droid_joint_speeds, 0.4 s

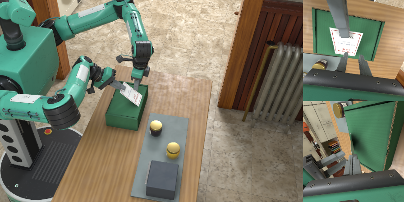R joints 114 18 -102 128 -127 79 22, 509 40 151, 75 22 -63, -64 -2 -77, 0. L joints 110 25 -97 92 113 -93 -113, 572 72 154, -11 0 -99, -1 100 0, 30. Torso joints 492. Base. Camera 853 -996 1172, -14 69 -71, 97 22 3

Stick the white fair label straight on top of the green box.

[-0.09, -0.06, -0.07, 0.09, -0.15, 0.08, 0.15, 1.00, -0.10, -0.12, -0.02, -0.03, -0.07, 0.09, 0.08, 0.73, 0.000, 0.000, 0.000, 0.000]
